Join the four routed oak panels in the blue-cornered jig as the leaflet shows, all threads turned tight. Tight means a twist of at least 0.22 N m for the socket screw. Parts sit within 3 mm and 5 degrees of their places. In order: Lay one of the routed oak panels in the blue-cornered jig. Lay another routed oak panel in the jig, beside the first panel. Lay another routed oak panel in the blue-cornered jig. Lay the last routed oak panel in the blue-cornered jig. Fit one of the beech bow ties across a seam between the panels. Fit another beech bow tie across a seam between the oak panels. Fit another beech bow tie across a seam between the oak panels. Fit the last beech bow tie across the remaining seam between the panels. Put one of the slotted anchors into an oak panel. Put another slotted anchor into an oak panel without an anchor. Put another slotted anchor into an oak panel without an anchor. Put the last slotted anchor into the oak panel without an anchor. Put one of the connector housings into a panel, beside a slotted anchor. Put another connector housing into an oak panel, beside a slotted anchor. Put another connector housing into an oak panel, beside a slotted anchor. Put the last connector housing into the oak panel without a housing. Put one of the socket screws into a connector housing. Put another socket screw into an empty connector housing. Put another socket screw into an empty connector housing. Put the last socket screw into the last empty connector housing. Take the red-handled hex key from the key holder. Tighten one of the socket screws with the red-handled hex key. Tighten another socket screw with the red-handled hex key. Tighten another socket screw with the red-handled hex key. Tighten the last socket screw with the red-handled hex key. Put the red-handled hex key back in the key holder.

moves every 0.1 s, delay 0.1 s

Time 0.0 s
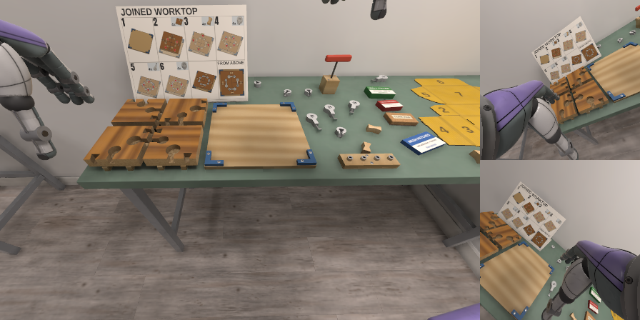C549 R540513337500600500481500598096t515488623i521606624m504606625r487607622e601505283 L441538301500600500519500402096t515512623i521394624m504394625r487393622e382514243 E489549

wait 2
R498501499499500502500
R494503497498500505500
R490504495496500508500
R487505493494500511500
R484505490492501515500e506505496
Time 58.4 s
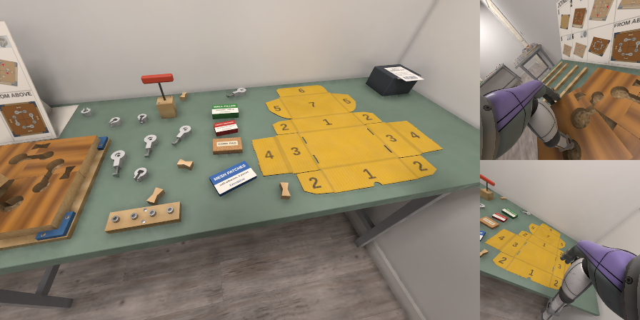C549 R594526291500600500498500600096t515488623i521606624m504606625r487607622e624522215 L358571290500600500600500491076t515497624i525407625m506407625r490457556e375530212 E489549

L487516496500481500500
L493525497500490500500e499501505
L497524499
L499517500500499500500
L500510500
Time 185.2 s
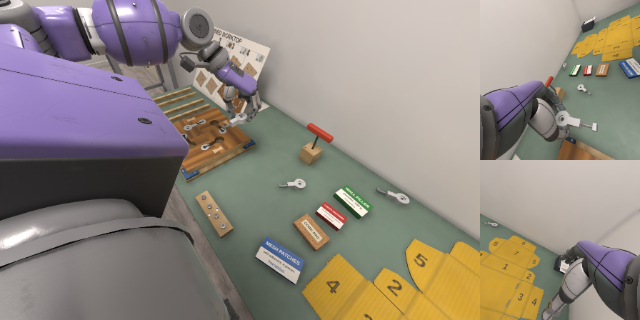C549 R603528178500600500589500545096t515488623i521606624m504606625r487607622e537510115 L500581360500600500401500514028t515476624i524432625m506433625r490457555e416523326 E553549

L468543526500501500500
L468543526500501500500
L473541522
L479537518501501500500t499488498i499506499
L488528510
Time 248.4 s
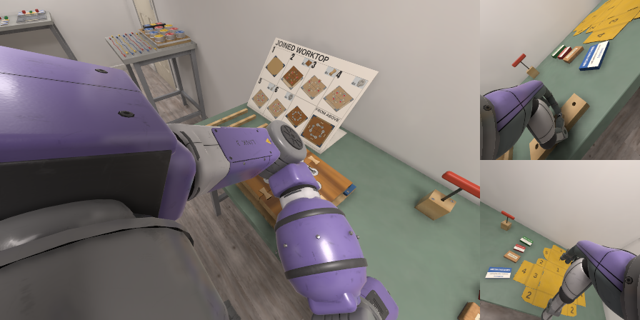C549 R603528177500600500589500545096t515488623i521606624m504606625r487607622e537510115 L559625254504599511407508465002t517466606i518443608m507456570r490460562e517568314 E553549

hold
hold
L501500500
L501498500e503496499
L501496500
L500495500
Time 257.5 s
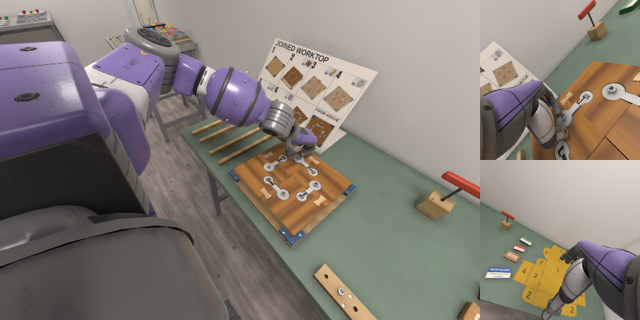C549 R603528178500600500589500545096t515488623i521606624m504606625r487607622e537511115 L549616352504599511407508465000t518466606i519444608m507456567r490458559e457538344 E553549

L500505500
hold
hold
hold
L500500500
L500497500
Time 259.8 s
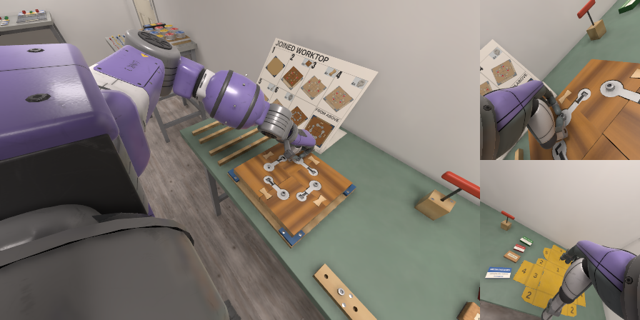C549 R603528178500600500589500545096t515488623i521606624m504606625r487607622e537511115 L549618352504599511407508465000t518465606i519444608m507456567r490458559e456539344 E553549

L499493500
hold
hold
hold
L501501502
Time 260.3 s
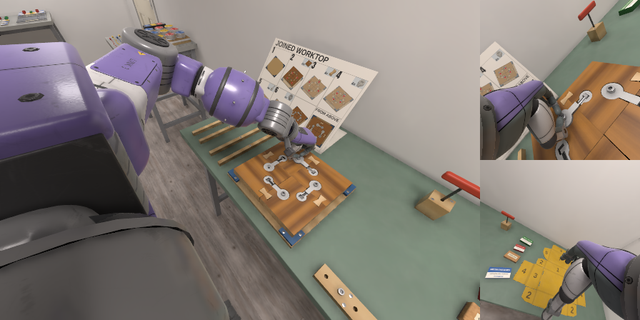C549 R603528178500600500589500545096t515488623i521606624m504606625r487607622e537511115 L549616352504599511407508465000t518465606i519444608m507456567r490458559e456538344 E553549

L501502503
L501503502
L501505501
L500505501
L500505501
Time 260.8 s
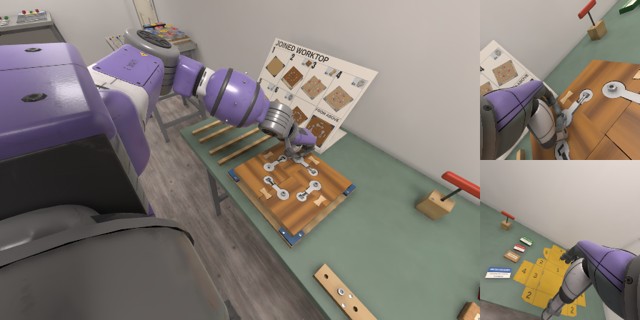C549 R603528178500600500589500545096t515488623i521606624m504606625r487607622e537511115 L549617353504599511407508465000t518465606i519444608m507456567r490458559e457538344 E553549

hold
hold
hold
L500500500
L499497500
L500495500
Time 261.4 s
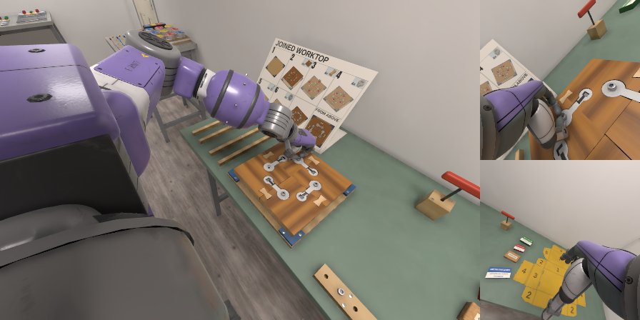C549 R603528178500600500589500545096t515488623i521606624m504606625r487607622e537510115 L549618353504599511407508465000t518466606i519444608m507456567r490458559e457539344 E553549

L500494500
L500496500
L500498500
hold
hold
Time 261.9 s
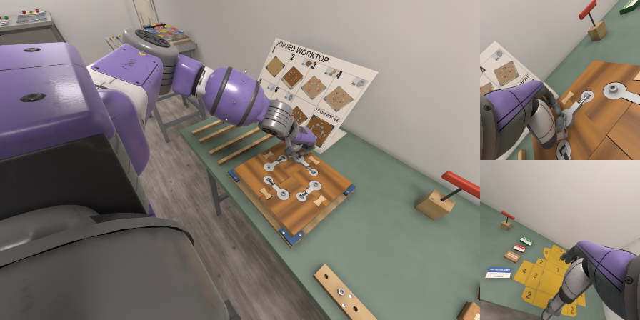C549 R603528178500600500589500545096t515488623i521606624m504606625r487607622e537511115 L549616353504599511407508465000t518466606i519444608m507456567r490458559e456538344 E553549

L501502500
L502504500
L501506499
L501506500
L500504500
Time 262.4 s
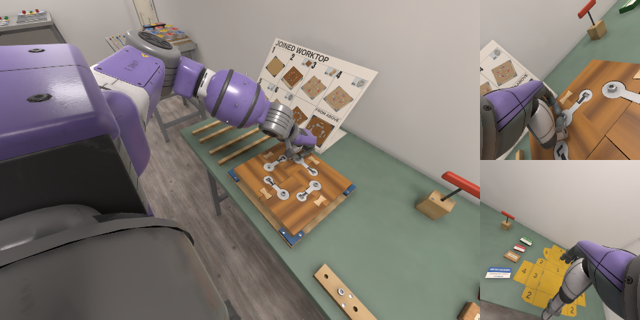C549 R603528178500600500589500545096t515488623i521606624m504606625r487607622e537511115 L549618353504599511407508465000t518466606i519444608m507456567r490458559e457539344 E553549

hold
hold
L500500500
L500497500
L500494500
L500493500
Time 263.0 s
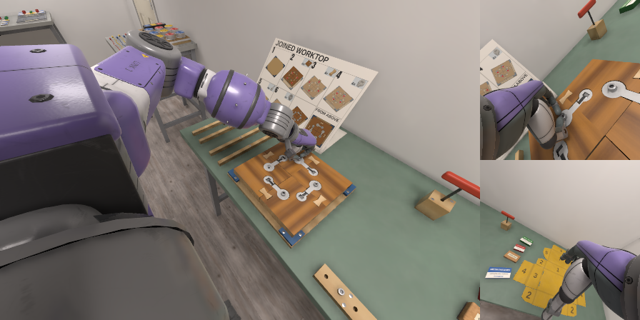C549 R603528178500600500589500545096t515488623i521606624m504606625r487607622e537511115 L550617353504599511407508465000t518466606i519444608m507456567r490458559e457539344 E553549

Le501495501
hold
hold
hold
hold
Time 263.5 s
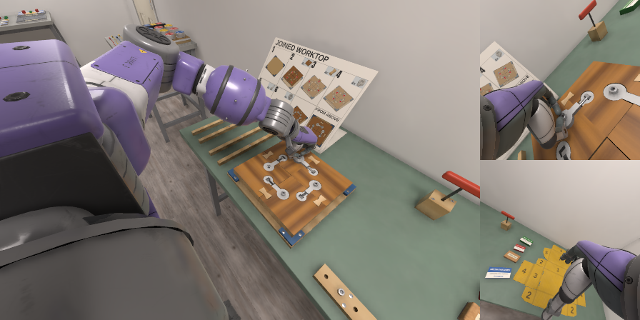C549 R603527177500600500589500545096t515488623i521606624m504606625r487607622e537510115 L549615353504599511407508465000t518466606i519444608m507456567r490458559e457537344 E553549

L498501499
L497502499
L497503499
L499505499
L500506500
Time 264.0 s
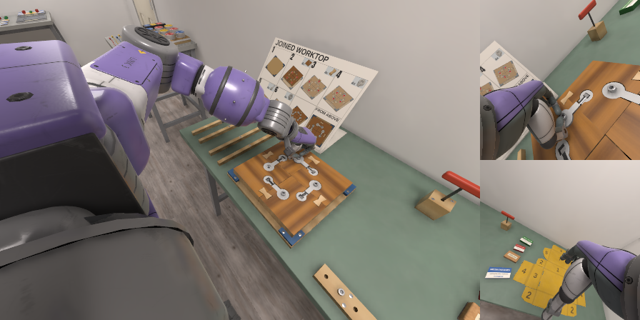C549 R603528177500600500589500545096t515488623i521606624m504606625r487607622e537510115 L548616352504599511407508465000t518466606i519444608m507456567r490458559e456537344 E553549

L500505500
hold
L499503499
hold
hold
L499500500
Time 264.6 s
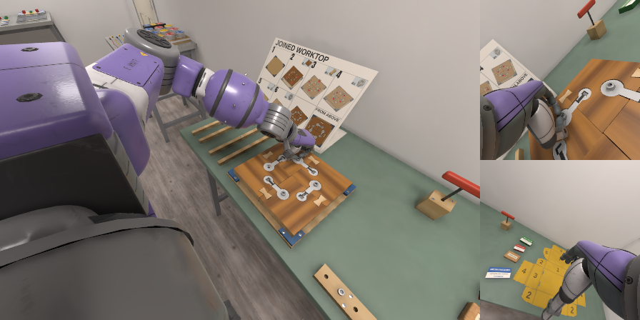C549 R603528177500600500589500545096t515488623i521606624m504606625r487607622e537510115 L549617352505599511407508465000t518465606i519444608m507456567r490458559e456538344 E553549

L499497500
L500495500
L500493499
hold
hold
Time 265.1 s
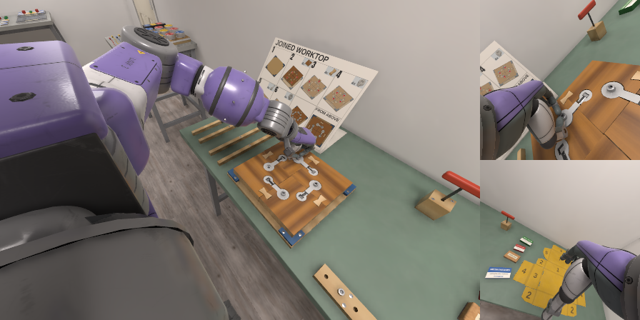C549 R603528177500600500589500545096t515488623i521606624m504606625r487607622e537510115 L548615352504599511407508465000t518465606i519444608m507456567r490458559e456537344 E553549

L500500501
hold
hold
hold
L503500499
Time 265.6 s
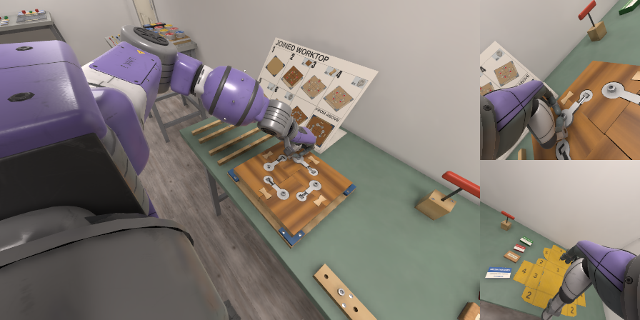C549 R603528177500600500589500545096t515488623i521606624m504606625r487607622e537510115 L548615352504599511407508465000t518465606i519444608m507456567r490458559e456537344 E553549

L505501498
L503503499
L501505499
L501506499
L501506499
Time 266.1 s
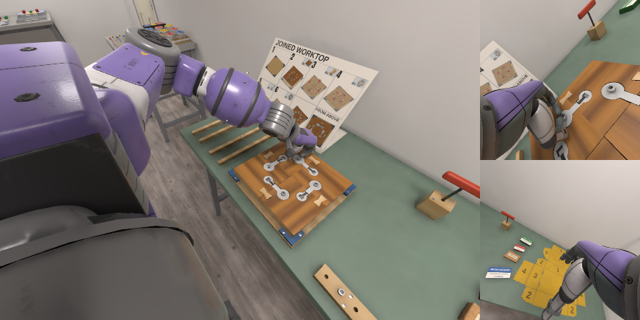C549 R603528177500600500589500545096t515488623i521606624m504606625r487607622e537510115 L549617352504599512407508465000t518466606i519445608m507456567r490458559e457538344 E553549

hold
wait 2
L501500499
L501497499
L501495499
L501494499
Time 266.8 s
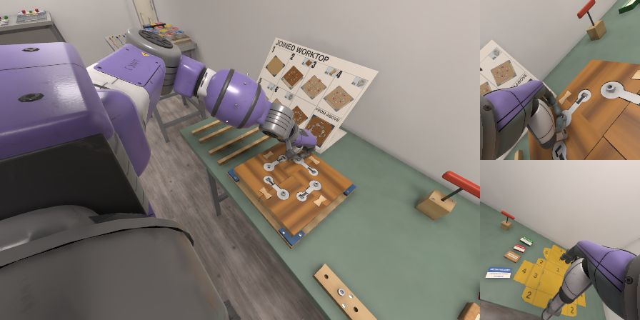C549 R603528177500600500589500545096t515488623i521606624m504606625r487607622e537510114 L549617352504599511407508465000t517466606i519444608m507456567r490458559e457538344 E553549

L500496499
L500498500
hold
hold
hold
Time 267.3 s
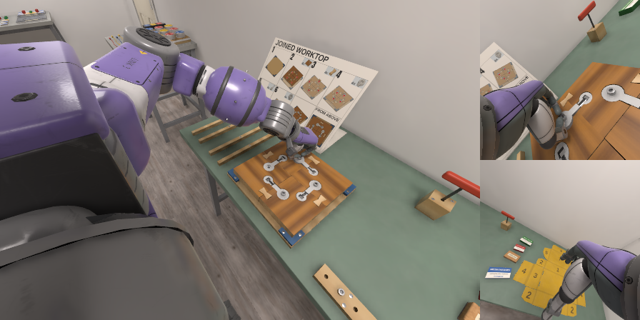C549 R603528177500600500589500545096t515488623i521606624m504606625r487607622e537510115 L550615352504599511407508465000t517466606i519444608m507456567r490458559e457537344 E553549

L498501500
L497502500
L498504500
L499505499
L499506499
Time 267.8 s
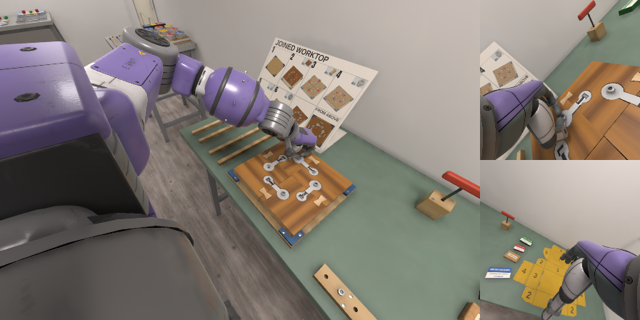C549 R603528177500600500589500545096t515488623i521606624m504606625r487607622e537510115 L549616352504599512407508465000t518466606i519444608m507456567r490458559e456538344 E553549

L499505499
L500504499
hold
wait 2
L499500499
L499497499
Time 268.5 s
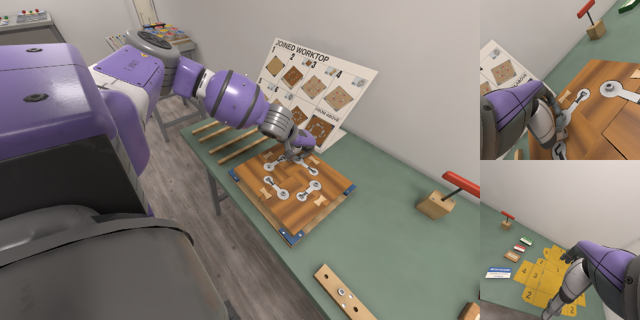C549 R603528177500600500589500545096t515488623i521606624m504606625r487607622e537510115 L549617352505599511407508465000t518465606i519444608m507456567r490458559e457539344 E553549

L500495500
L500493500
hold
hold
hold
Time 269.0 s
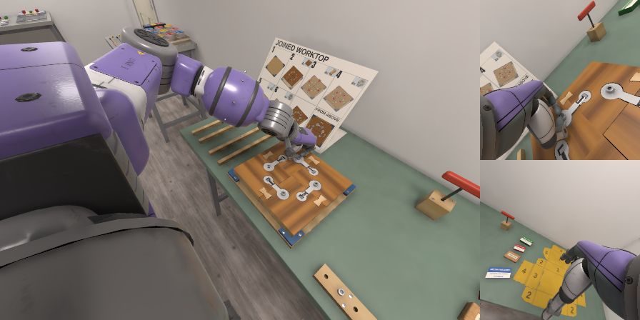C549 R603528177500600500589500545096t515488623i521606624m504606625r487607622e537510115 L549615352504599511407508465000t518465606i519444608m507456567r490458559e456538344 E553549

L502501500
L503502499
L502503499
L501504499
L501505499
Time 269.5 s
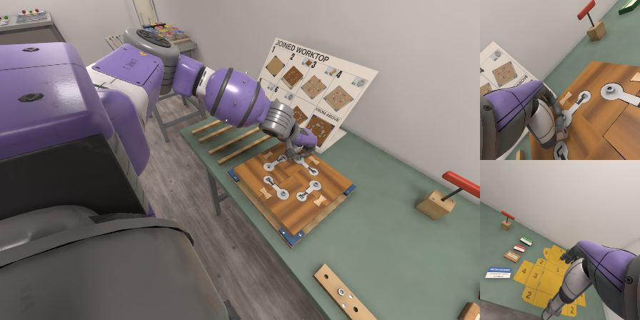C549 R603528177500600500589500545096t515488623i521606624m504606625r487607622e537510115 L549616352504599511407508465000t518466606i519444608m507456567r490458559e457538344 E553549

L501505499
hold
hold
hold
L500500499
L500497499
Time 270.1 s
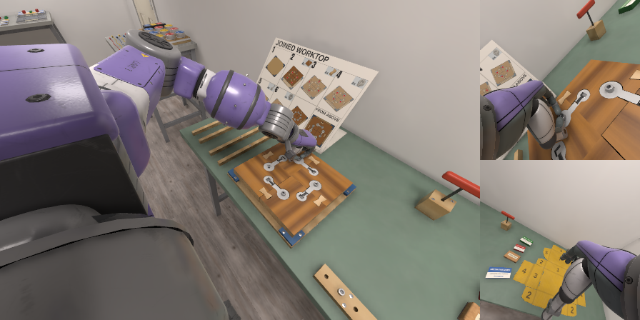C549 R603528177500600500589500545096t515488623i521606624m504606625r487607622e537510115 L549617352504599511407508465000t517466606i519444608m507456567r490458559e457539344 E553549

L501495499
L501493500e501495500
L500495500e501495500
hold
hold
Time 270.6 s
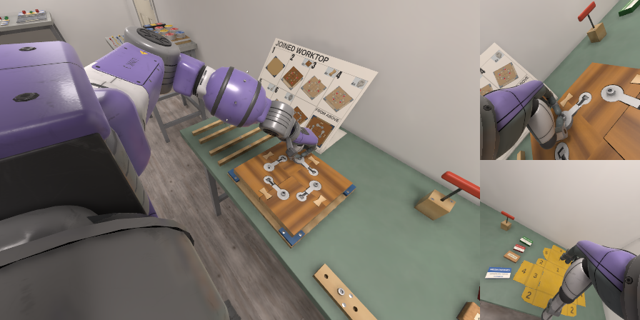C549 R603528178500600500589500545096t515488623i521606624m504606625r487607622e537511115 L550616352504599511407508465000t518466606i519444608m507456567r490458559e457538344 E553549

hold
hold
L499500501
L499502503
L499504502
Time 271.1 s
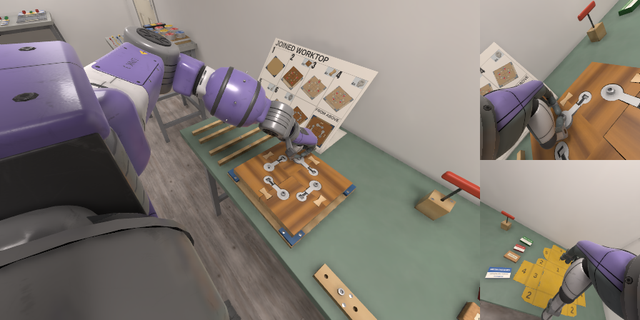C549 R603528178500600500589500545096t515488623i521606624m504606625r487607622e537511115 L549616352504599511407508465000t518466606i519444608m507456567r490458559e457538344 E553549

L500505500
L500505500
L500505500
L500503500
hold
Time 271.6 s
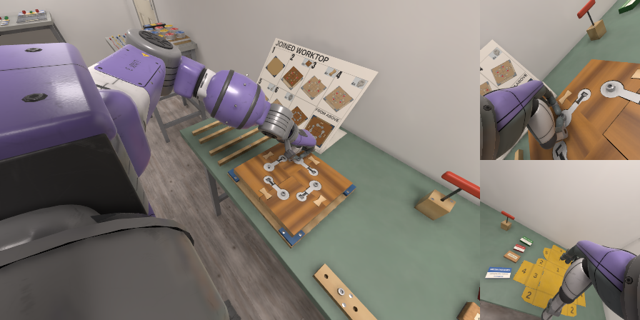C549 R603528178500600500589500545096t515488623i521606624m504606625r487607622e537511115 L549618352505599511407508465000t518466606i519444608m507456567r490458559e457539344 E553549

hold
L500500500
L500497500
L500494500
L500493500
hold
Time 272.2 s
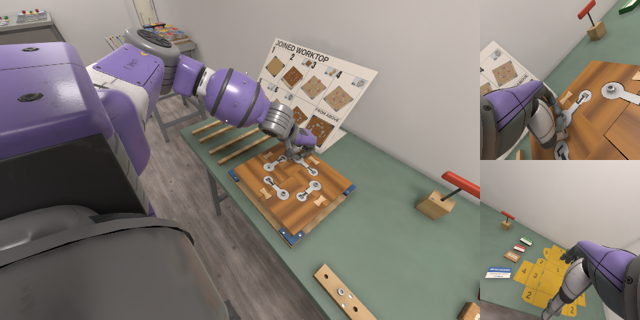C549 R603528178500600500589500545096t515488623i521606624m504606625r487607622e537511115 L549616352504599511407508465000t518466606i519444608m507456567r490458559e457538344 E553549

hold
hold
L500502500
L500504500
L500505500
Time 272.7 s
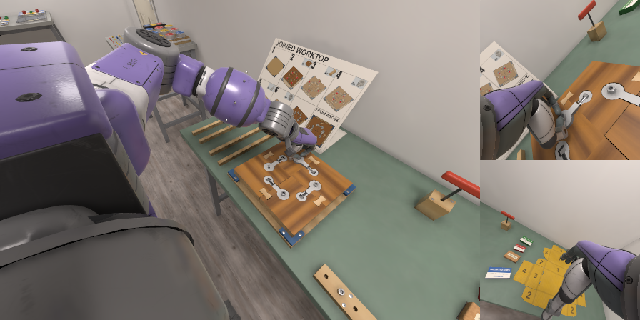C549 R603528178500600500589500545096t515488623i521606624m504606625r487607622e537511115 L549616352504599511407508465000t518466606i519444608m507456567r490458559e456538344 E553549

L500505500
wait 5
L500501500t500498499i500502499
L500502500t499500500i500501500
Lt500501500i500499500
Lt500502500i500498500
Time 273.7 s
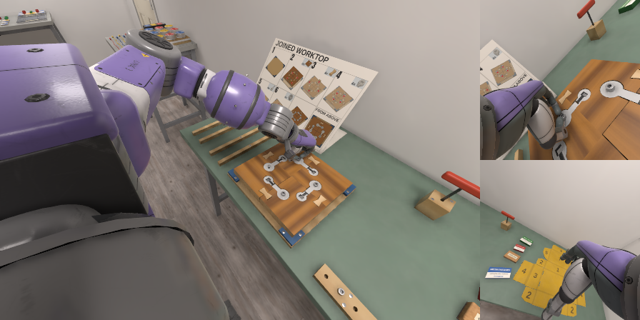C549 R603528178500600500589500545096t515488623i521606624m504606625r487607622e537511115 L549618352504599511407508465001t518466606i519444608m507456567r490458559e457539344 E553549

Lt501503501i500497500
Lt501504500i500496500
L500499500t500507501i499492500m500500503r500501503
L500497500t499504500m500500505r500501505
L500490500i499495500m500500506r500501505
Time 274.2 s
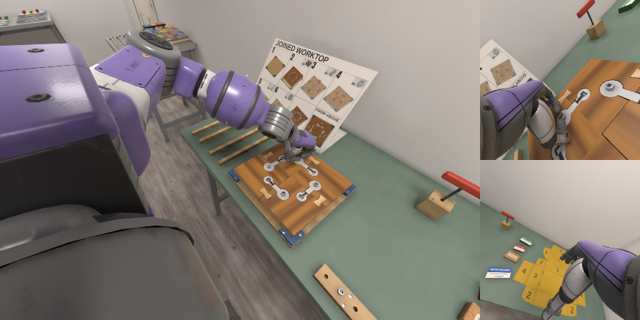C549 R603528178500600500589500545096t515488623i521606624m504606625r487607622e537511115 L549618352504599511407508465011t518472607i518437608m507456568r490458560e457539344 E553549

L500485497r500501504
L501485481t500499500m500500503
L502489463e503498501
L504495449r500500501e511502502
L505499441e519507502
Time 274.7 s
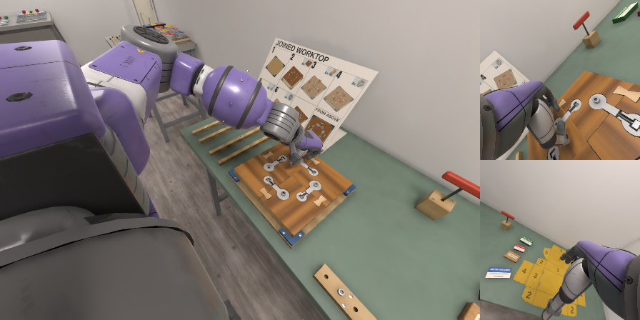C549 R603528177500600500589500545096t515488623i521606624m504606625r487607622e537510115 L550611341504599512407508465012t517472607i518434608m507457574r490460565e456537344 E553549

L504500437
L504500435
L504501436
L504501437e548516494
L504501438e554517489
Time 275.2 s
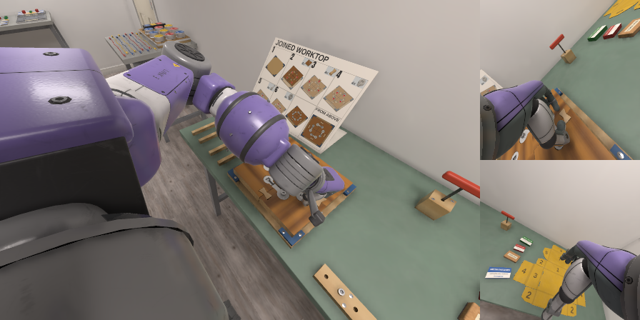C549 R603527177500600500589500545096t515488623i521606624m504606625r487607622e537510115 L552611306505599511407508465012t517472607i518434608m507457574r490460566e471543344 E553549

L504501437499500501500e557521482
L504501438e559524475
L504501439e558525468
L504503444e551525464
L504505452e540523464
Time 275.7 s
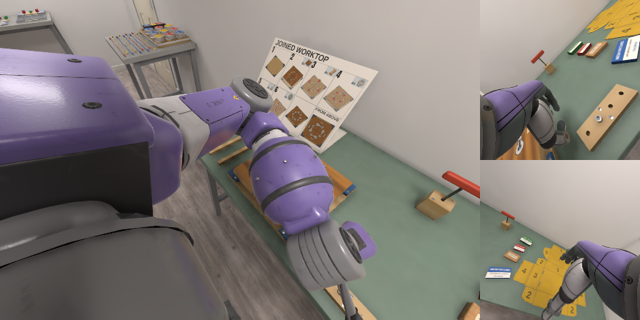C549 R603528177500600500589500545096t515488623i521606624m504606625r487607622e537510115 L553612272504599510407508464012t517472607i518434608m507457574r490460566e502555332 E553549

L502511470e522517475
L500514487
L500510497
hold
hold
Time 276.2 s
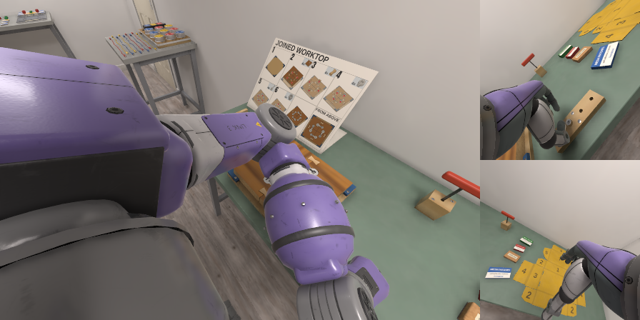C549 R603528177500600500589500545096t515488623i521606624m504606625r487607622e537510114 L554617261504599511407507464012t517472607i518434608m507457574r490460566e513564321 E553549

hold
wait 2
L500506501
L500511500
L500514500
L500514500500500499500
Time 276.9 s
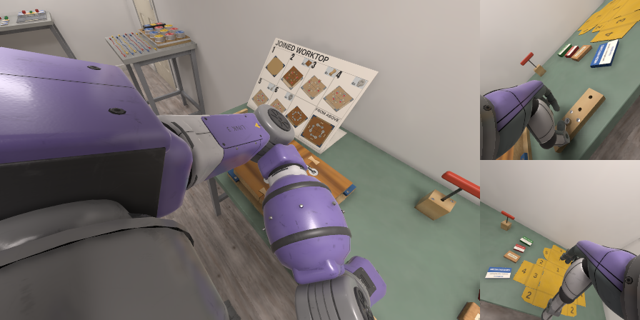C549 R603528177500600500589500545096t515488623i521606624m504606625r487607622e537510115 L554619262504599511407507464012t517472607i518434608m507457574r490460566e512565321 E553549

L500513500
L500510500e501502499
L500506500e502500499
hold
hold
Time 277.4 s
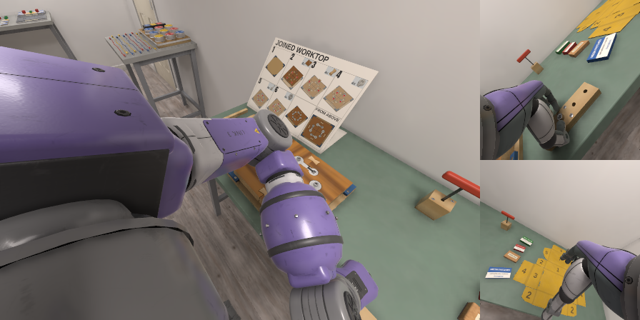C549 R603528177500600500589500545096t515488623i521606624m504606625r487607622e537510115 L554624261505599511407508465012t517472606i518434608m507457574r490460566e512567320 E553549

hold
Lt500496501i500505500
hold
Li500505500
Lt501498500i501505500
Lt501498500i501505500
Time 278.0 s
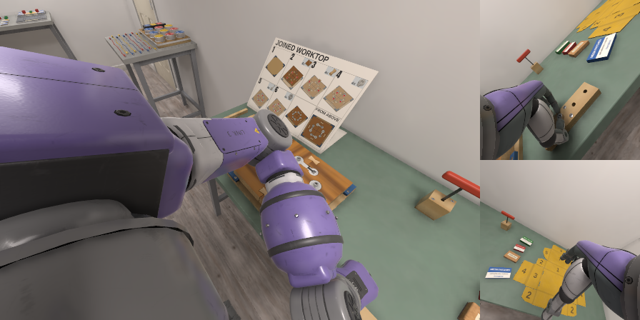C549 R603528177500600500589500545096t515488623i521606624m504606625r487607622e537510115 L554624261504599511407508465006t517469606i518439608m507457574r490460566e512567320 E553549

Lt501498500i501505500
Lt500497501i500505500
Lt500501500i500501499
Lt500498499i500502498m500500498r500500498
Lm500500497r500500497
Li501503499m500500497
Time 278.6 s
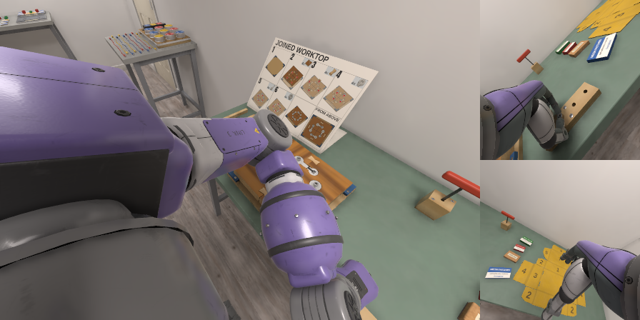C549 R603528177500600500589500545096t515488623i521606624m504606625r487607622e537510115 L554625262505599511407508464003t517467606i519443608m507456574r490460566e511567320 E553549

Lm500500497r500500497
Lt500498499m500500497r500500497
Lm500500497
Lm500500497r500499498
hold
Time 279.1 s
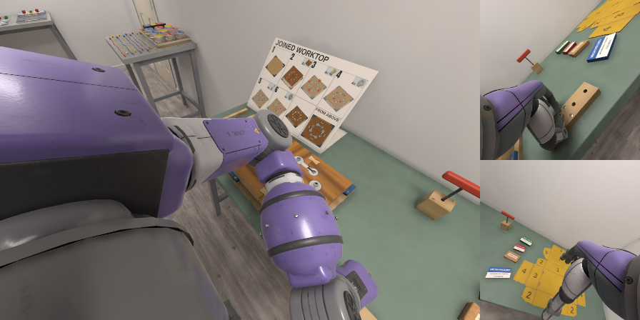C549 R603527177500600500589500545096t515488623i521606624m504606625r487607622e537510115 L554625262505599511407508465001t517466606i519443608m507456568r490459560e512567320 E553549

hold
L501499501
L501498501
L501496500
L501494500
L501494500
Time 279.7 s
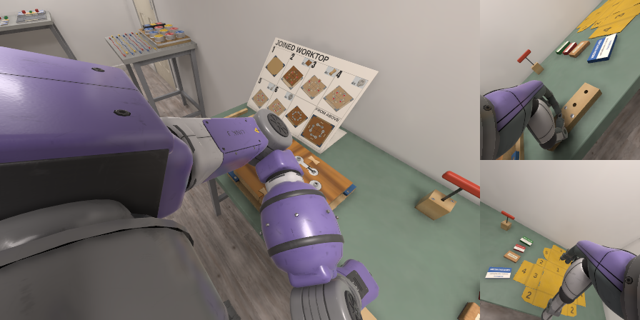C549 R603527177500600500589500545096t515488623i521606624m504606625r487607622e537510115 L554623262505599511407508464001t517466606i519443608m507456567r490459560e512566320 E553549

L500494500
L500494500
L500493500
L500489500
L500485503
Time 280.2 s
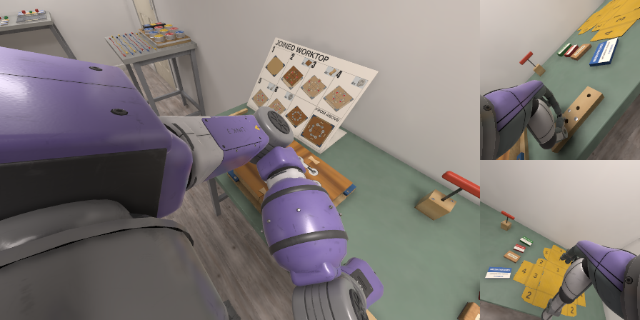C549 R603528177500600500589500545096t515488623i521606624m504606625r487607622e537510115 L554620262505599511407508464001t517466606i519443608m507456567r490459560e512565321 E553549

L498484518500498501500e491485514
L495485536500497500500e477479526
L492490550500496500500e462476534
L490494558500495500500e451476535
L488494562500495500500e442475532
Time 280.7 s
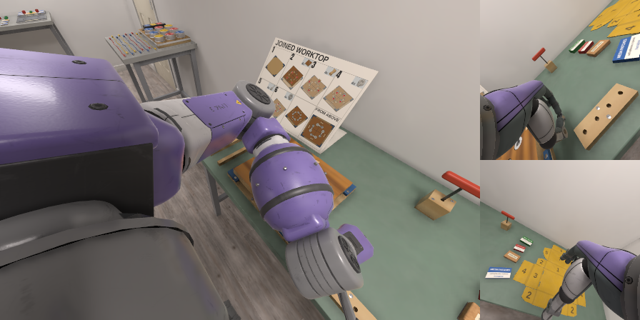C549 R603528177500600500589500545096t515488623i521606624m504606625r487607622e537510115 L552613278504599511409508460001t517466606i519443608m507456567r490459560e503557331 E553549

L486495562500495500500e439476525
L482495561500494500500e437476518
L478496559500494500500e436479510
L473495556501495500500e435481504
L469495555501495500500e433482498
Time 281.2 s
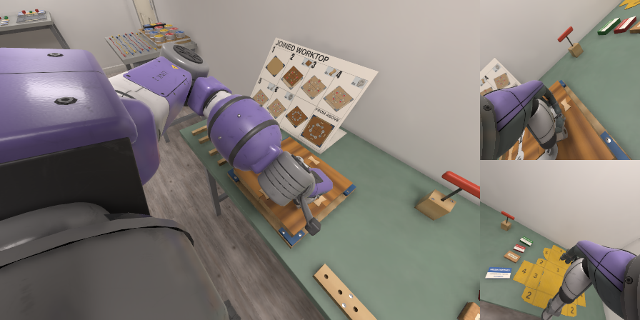C549 R603528177500600500589500545096t515488623i521606624m504606625r487607622e537510115 L542610312503599511413508451001t517466606i519443608m507456567r490459560e470544344 E553549

L468495553500495500500e438485491
L468495555500494500500e443487486
L471498550500494500500e455491485
L477501542500495500500
L487508525
